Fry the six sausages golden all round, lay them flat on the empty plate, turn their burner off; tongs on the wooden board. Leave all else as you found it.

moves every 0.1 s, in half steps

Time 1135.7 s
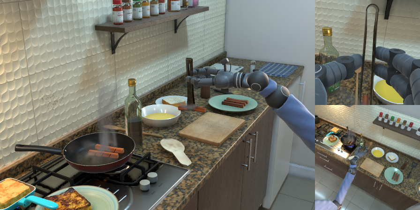C521 R532612614411507546546496589015t500482675i515519677m485521677e678690535

R561504587505502497500e549486555
R561506587504502499500e549486551
R562508589504504499500e550484549
R561506587505504497500
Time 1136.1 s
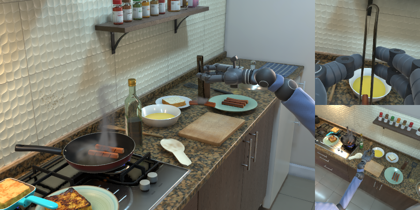C521 R545615634412507548547492588015t500482675i515519677m485521677e689687546

R559506585
R560506589504502499500
R560508589505504497500
R561506587505504497500
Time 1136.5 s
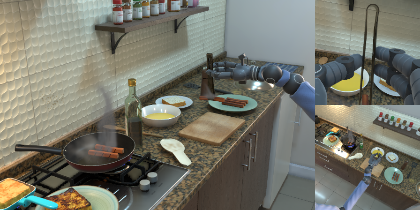C521 R556616652413507549548489587015t500482675i515519677m485521677e698683555

R563504587e543476542
R561508585502502498500
R563510587502504498500
R559516583502504502500
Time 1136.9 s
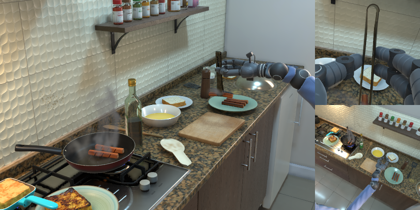C521 R570620674414507551550486586015t500482675i515519677m485520677e706678563

R559522581499502506500
R558530577497502508500
R558538577493502509500
R559546573490502513500e513494508
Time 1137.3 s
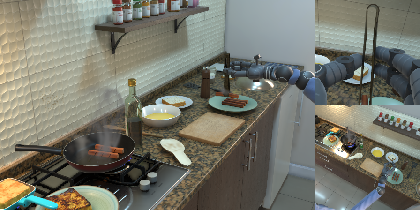C521 R583627692414504552551492586015t500482675i515519677m485520677e710676566

R553548566492504513500e509494505
R538554546495504509500e504500499
R525554526497502506500e499504494
R513548510
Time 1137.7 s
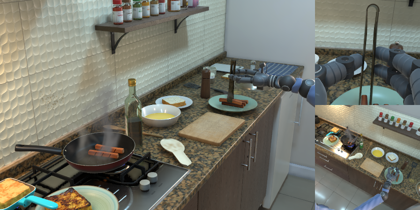C521 R591639704415500552552500585015t500482675i515519677m485520677e712676565

R505534505
R504522503
R504512503t500508498i500494499m500493498
Rt500503499i500498499m500498499
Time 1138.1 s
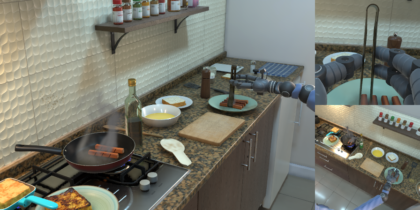C521 R592645705415500553553500585015t500482675i515519677m485520677e712677564

R502496498t500499500i500501500m500501500
Rt500498500i500502500m500502500
hold
Rt500501499
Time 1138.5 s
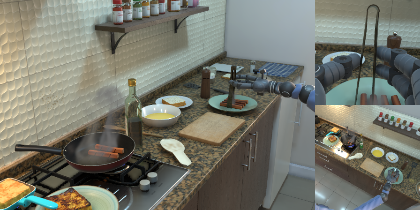C521 R592645705415500553553500585022t500478676i515521677m485524678e712677564

hold
Rt500504498i500498499m500497499
hold
R500486498t500505498m500496499
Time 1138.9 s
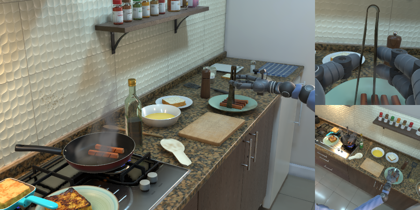C521 R592645705415500553553500585023t500478676i515522677m485524678e712676564

R501474496i500497499
R505458495t500505499m500496499
R511444491
R529436482t500505499i500497499m500495499
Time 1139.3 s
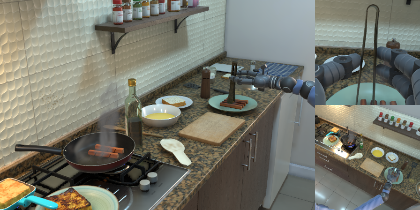C521 R593638705415500553553500585022t500479675i515522677m485524678e712675566

R544438472
R542454472
R533468478i500497499m500495499
R516482488t500504498
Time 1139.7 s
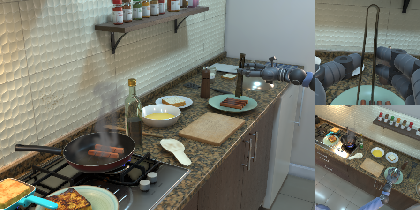C521 R601629700415500553553500585020t500480675i515521677m485523678e718676564

Ri500497499
Ri500497499
hold
Rm500496498
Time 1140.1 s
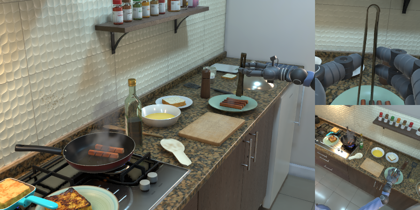C521 R602628700415500553553500585019t500480675i515521677m485522678e718676564

Rt500504499
hold
R503494496
Rm500497499
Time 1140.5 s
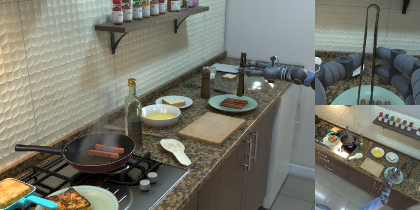C521 R602628699415500553553500585019t500480675i515520676m485522677e719676564

hold
hold
R490494486
R478492471502498498500m500497500
R457490450505498495500t500503499
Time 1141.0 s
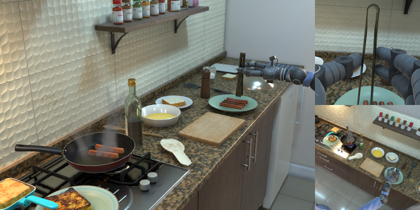C521 R600628698415500553553499585019t500480675i515520677m485522677e718676563

R439490431505498491500
R428488419505498491500i500498500e482514483
R427486417507498491500e482514483
R427486417507498493500e476512483
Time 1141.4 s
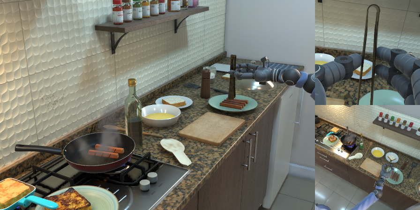C521 R585626681414504551551491586019t500480675i515521677m485523678e714680559

R427486415505496493500e468512481
R427484415503496494500e464512483
R427484415i500497499e460514480
R425486413498496500500e457514478
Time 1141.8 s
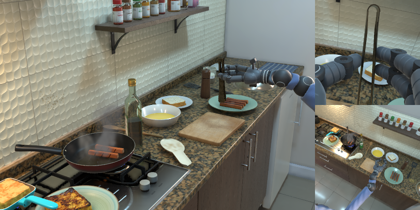C521 R569624663414506550549488586019t500480675i515521677m485523678e707683554

R429484415496496501500m500497498
R427484415495496503500t500503499
R429484415494496503500
R427482415494496503500
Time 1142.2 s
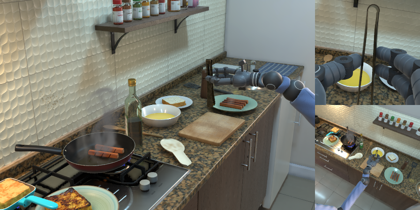C521 R553621645412507548547492588019t500480675i515521677m485523677e695687547

R427484415493496505500
R427484413493496505500
R427486413494496503500e444508464
R429484415495496503500m500496500e446506464
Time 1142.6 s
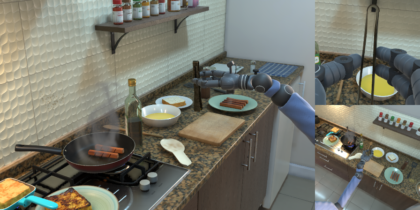C521 R537619626411507545545498589019t500480675i515521677m485523677e682689538

R431484416e445506460
R429484413498496502500e443504458
R427486413e443502458
R427488413500496500500e445500458
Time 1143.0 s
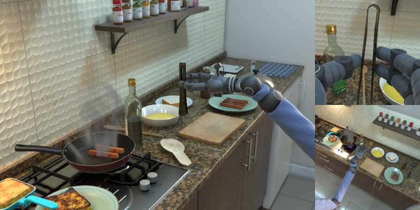C521 R521617608410507543543500590019t500480675i515521677m485522678e670690528

R429486413e447498458
R429484413500498500500e447496458
R429486413500498500500i500497499
R429484413500496500500
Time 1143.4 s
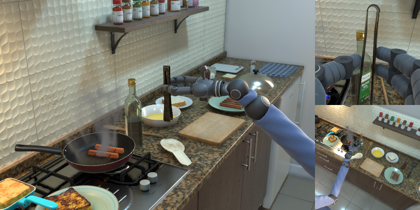C521 R507615592409507541541500591019t500480675i515521677m485522678e658689519

R429486413t500503499
R429486413502498500500e450488465
R429490411502496502500m500497498e454488465
R435504416501496506500e467494461
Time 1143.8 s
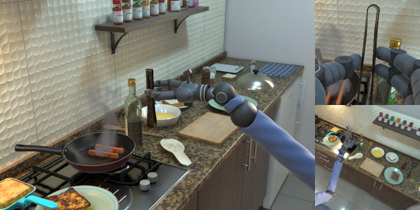C521 R490613572408506539539500592019t500480675i515520677m485522678e647687510

R441516417503498508500e480498457
R457522433505498509500e491502464
R472516454503498506500e497502475
R487510476501498504500
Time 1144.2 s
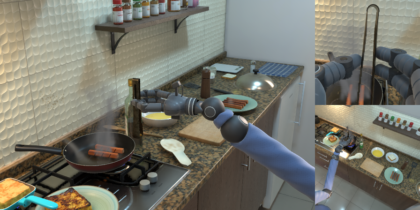C521 R480616559407501538538500593019t500480675i515520677m485522677e645687502

hold
Rm500497500
hold
hold
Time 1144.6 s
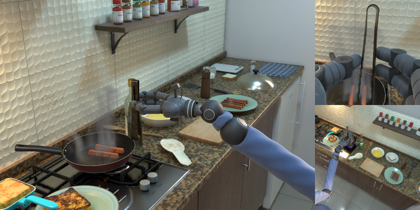C521 R479617557407500537537500593019t500480675i515520677m485523677e645688501

R501496496
hold
R500498498
R500498498
hold
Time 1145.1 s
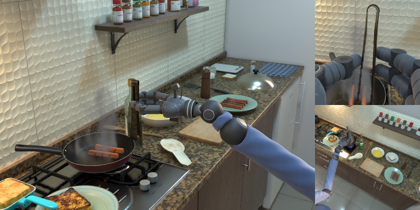C521 R478618557407500537537500593019t500480675i515520677m485523677e645687501

hold
R492498501
R479504505m500496499
R458512512
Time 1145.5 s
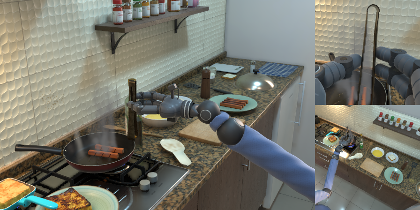C521 R476618558407500537537500593019t500480675i515520677m485523677e643687502

R441518520500500498500
R432520525i500498499
R428522524498502498500e449470521
R428522522
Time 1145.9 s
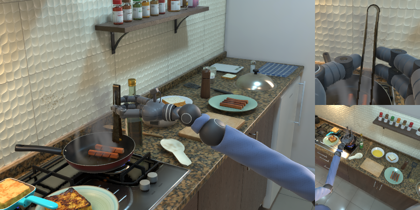C521 R459624564407501538538500593019t500480675i515521677m485522677e634681505

R436522521500500498500
R455526516
R475526507
R490528499
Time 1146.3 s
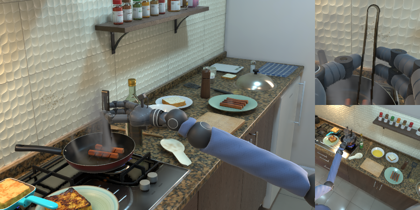C521 R451630568407502538538500593019t500480675i515521677m485522677e628677507

R498526498
R502522498
R503512496m500496498
R503502496
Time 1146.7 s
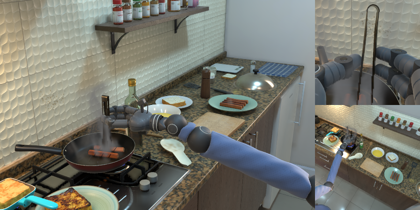C521 R450635568407501538538500593019t500480675i515521676m485522677e629678507

hold
Rt500501500i500501501m500499500
Rt500504499i500498500m500496499
R500498498t500509497i500494498m500492498
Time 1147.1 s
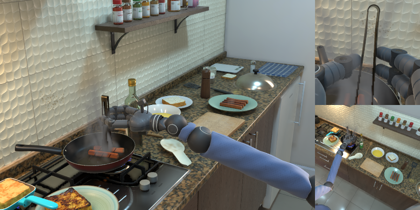C521 R451635568407502538538500593021t500479676i515521677m485523677e629678506

Rt500512496i500491497m500490497
hold
Ri500492498m500491498
Rt500509497
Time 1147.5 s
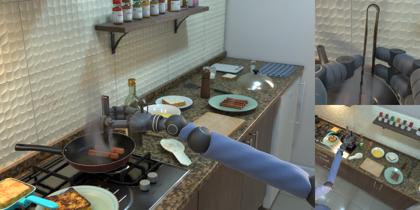C521 R450635568407502538538500593015t500482675i515519676m485521677e629678506

hold
R503494496t500510497
R503486496
R500474498
R500456498e484488512
